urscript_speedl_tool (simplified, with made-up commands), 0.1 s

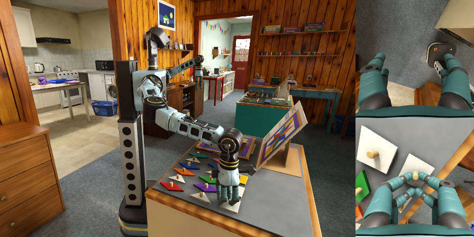R 164 469 537, 0 100 0, 3 0 -100, 7, tips 19 -10 130, 19 13 131, -19 7 129, -19 -6 129. L 177 243 1635, 0 100 0, -6 0 -100, 112, tips 19 66 131, 19 -66 131, -19 -66 131, -19 66 131. Base. Camera 504, 0 31 95, 100 0 0

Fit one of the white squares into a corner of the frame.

right: speedl(in_tool([-0.003, -0.003, -0.010, 0.00, 0.00, 0.00]), a=5)
right: rq_move(255)
right: set_thumb([0.000, 0.000, 0.000])
right: set_index([0.000, 0.000, 0.000])
right: set_middle([0.000, 0.000, 0.000])
right: set_ring([0.000, 0.000, 0.000])
left: speedl(in_tool([0.000, 0.000, 0.000, 0.00, 0.00, 0.00]), a=5)
left: rq_move(0)
left: set_thumb([0.000, 0.000, 0.000])
left: set_index([0.000, 0.000, 0.000])
left: set_middle([0.000, 0.000, 0.000])
left: set_ring([0.000, 0.000, 0.000])
set_base([0.000, 0.000, 0.00])
